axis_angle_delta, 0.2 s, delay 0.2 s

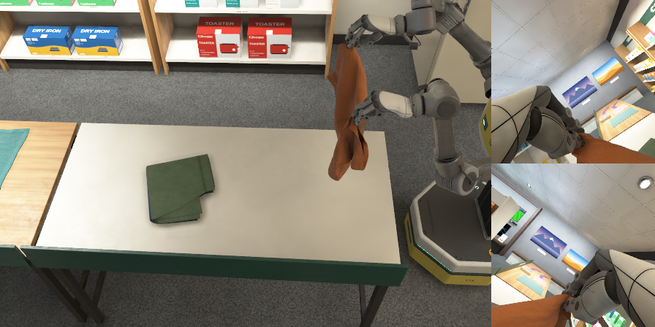R 748 55 617, 67 0 -74, 74 0 67, 0, tips 17 41 134, 27 55 136, 6 54 136, -11 51 131. L 750 393 627, 68 0 -74, -74 0 -68, 0, tips 17 -42 134, 26 -55 136, 6 -53 136, -11 -52 132. Base. Camera 966 1388 1693, 7 -60 -79, -100 -7 -4

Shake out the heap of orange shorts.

right position: -1.6 0.0 -1.4; rotation: -0.06 0.99 0.15 0.4; thumb: 0.6 4.4 -2.5; index: -0.9 -2.8 -1.5; middle: -0.1 -1.6 -0.9; ring: 0.0 0.0 0.0
left position: -1.7 0.1 -1.5; rotation: -0.19 0.95 -0.26 0.4; thumb: 0.6 -4.5 -2.6; index: -0.9 2.8 -1.5; middle: -0.1 1.6 -0.9; ring: 0.0 0.0 0.0
base: 0.0 0.0 0.0
